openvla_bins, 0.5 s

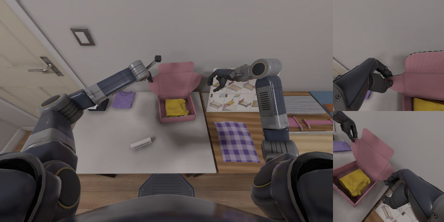R 247 -129 611, -18 52 84, -34 -83 44, 29, tips 15 25 124, 24 69 126, 6 69 125, -10 40 66, -21 39 59. L -95 -191 705, 32 30 90, 52 73 -44, 0, tips 14 -39 124, 23 -50 125, 7 -54 126, -10 -41 57, -21 -40 52. Base. Head 0 56. Camera 1487, 0 -56 -83

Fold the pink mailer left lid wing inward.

134 127 127 126 128 147 79 128 128 128 128 128 128 128 128 128 128 128 128 128 128 128 134 138 124 135 101 82 0 128 128 128 128 127 128 128 129 128 128 128 128 128 127 127 128 128 128 128 128
